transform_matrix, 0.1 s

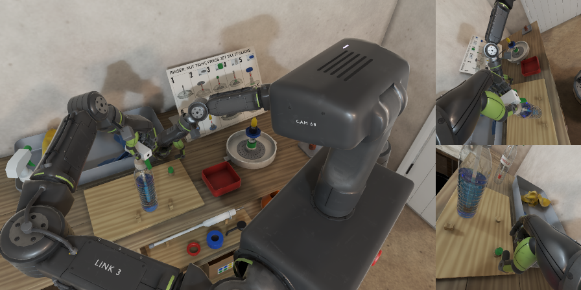R 598 -119 894, -4 11 -99, 68 73 5, 22, tips 17 21 106, 16 73 108, 6 44 74, -10 40 66, -22 39 59. L 519 20 1087, 0 1 -100, -4 100 1, 22, tips 16 -27 124, 22 -64 126, 4 -64 125, -13 -63 122, -27 -61 109. Base. Camera -39 350 1694, 48 -55 -68, -75 -67 1
right matrix: -0.735 0.677 -0.042 0.598 0.669 0.734 0.111 -0.119 0.106 0.054 -0.993 0.894; gripper: 0.022; thumb: 0.017 0.021 0.106; index: 0.016 0.073 0.108; middle: 0.006 0.044 0.074; ring: -0.010 0.040 0.066; little: -0.022 0.039 0.059
left matrix: -0.999 -0.037 0.003 0.519 -0.037 0.999 0.010 0.020 -0.004 0.010 -1.000 1.087; gripper: 0.022; thumb: 0.016 -0.027 0.124; index: 0.022 -0.064 0.126; middle: 0.004 -0.064 0.125; ring: -0.013 -0.063 0.122; little: -0.027 -0.061 0.109
base: 0.000 0.000 0.000

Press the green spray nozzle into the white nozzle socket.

right matrix: -0.829 0.559 0.013 0.603 0.559 0.827 0.066 -0.127 0.026 0.062 -0.998 0.882; thumb: 0.016 0.021 0.106; index: 0.016 0.073 0.107; middle: 0.006 0.044 0.075; little: -0.021 0.039 0.060
left matrix: -0.999 -0.037 0.004 0.519 -0.037 0.999 0.008 0.020 -0.005 0.008 -1.000 1.087; gripper: 0.007; thumb: 0.015 -0.060 0.111; index: 0.020 -0.044 0.118; middle: 0.005 -0.054 0.121; ring: -0.012 -0.060 0.121; little: -0.027 -0.059 0.109
